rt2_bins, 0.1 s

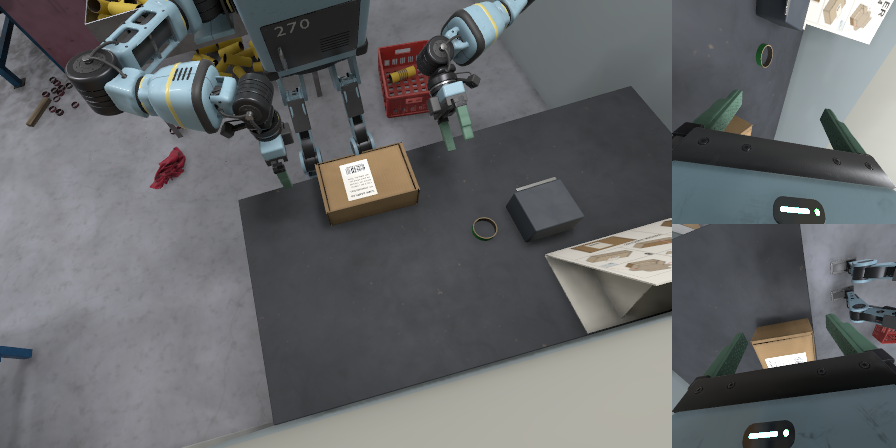R 453 -167 985, 3 1 -100, -100 2 -3, 110. L 514 251 961, 90 -1 -43, 43 1 90, 110. Base. Camera 984 -81 1692, -43 0 -90, 25 96 -12

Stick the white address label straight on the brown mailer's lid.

1 128 128 128 128 128 128 0 128 128 128 128 128 128 0 128 128 128
